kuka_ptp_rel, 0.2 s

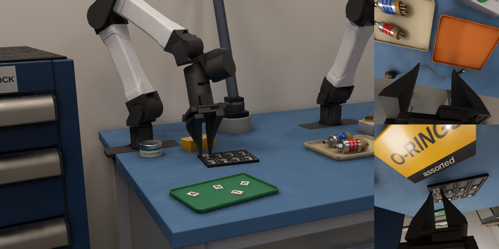R joints 40 -24 147 37 107 42, 230 -187 21, 44 -1 -90, 8 100 3, 20. L joints 0 27 73 83 88 0, 397 294 117, -4 -3 -100, 0 100 -3, 75. Camera 1193 -560 310, -92 32 -21, 33 94 -4

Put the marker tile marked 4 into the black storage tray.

R: PTP_REL {A1 -3.54, A2 0.03, A3 -2.43, A4 1.66, A5 -1.98, A6 -5.20}
R: GRIP(29.0)
